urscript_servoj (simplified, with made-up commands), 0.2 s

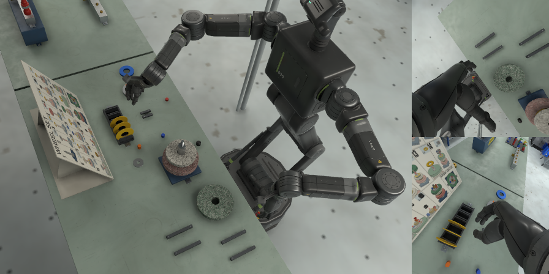R joints 82 34 -86 72 54 -93 134, 612 -292 1015, 28 17 -94, 1 -98 -18, 18, tips 15 30 125, 24 63 125, 7 64 125, -10 40 66, -22 39 60. L joints 84 78 -87 110 96 -78 125, 394 318 1047, 8 -75 -65, 0 -65 76, 96, tips 15 31 111, 21 -125 111, 4 -125 113, -13 -125 109, -30 -120 89. Torso joints 392. Base. Camera 965 696 2294, -35 -45 -82, -87 48 11
right: servoj([1.4239, 0.5977, -1.5051, 1.2525, 0.9376, -1.6156, 2.3313])
right: rq_move(207)
right: set_thumb([0.015, 0.030, 0.125])
right: set_index([0.024, 0.063, 0.125])
right: set_middle([0.007, 0.064, 0.125])
right: set_ring([-0.010, 0.040, 0.066])
right: set_little([-0.022, 0.039, 0.060])
left: servoj([1.4699, 1.3651, -1.5222, 1.9285, 1.6795, -1.3651, 2.1736])
left: rq_move(0)
left: set_thumb([0.015, 0.031, 0.111])
left: set_index([0.021, -0.125, 0.111])
left: set_middle([0.004, -0.125, 0.113])
left: set_ring([-0.013, -0.125, 0.109])
left: set_little([-0.030, -0.120, 0.089])
set_torso([0.392])
set_base([0.000, 0.000, 0.0000])

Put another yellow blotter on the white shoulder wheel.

right: servoj([1.4204, 0.4057, -1.5885, 0.9680, 0.8243, -1.5525, 2.3198])
right: rq_move(208)
right: set_thumb([0.015, 0.031, 0.124])
right: set_middle([0.007, 0.063, 0.125])
right: set_little([-0.021, 0.039, 0.059])
left: servoj([1.4706, 1.3673, -1.5215, 1.9308, 1.6807, -1.3657, 2.1734])
set_base([0.000, 0.000, -0.0001])
